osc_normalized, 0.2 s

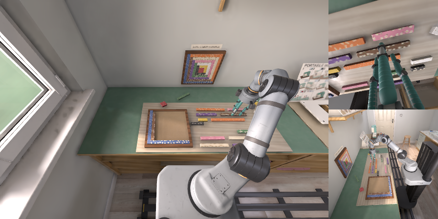R 541 -353 852, 0 2 -100, 50 -86 -1, 48. Base. Head 0 50. Camera 16 169 1519, 64 0 -77, 0 -100 0

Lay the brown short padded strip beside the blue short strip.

[0.000, -0.003, 0.003, -0.004, 0.002, -0.001, 0.25, 0.000, 0.000, 0.000, 0.000, 0.000]
